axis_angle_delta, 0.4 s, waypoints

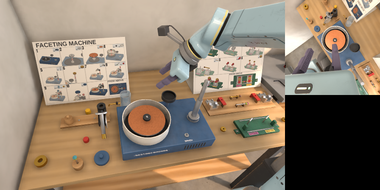R 182 -386 352, 56 -27 -78, -40 -92 3, 54. Base. Camera 344 29 690, -16 -69 -71, -98 19 4

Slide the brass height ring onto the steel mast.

position: 14.2 0.7 0.0; rotation: 0.07 0.16 0.98 11.9; gripper: 5.4
base: 0.0 0.0 0.0
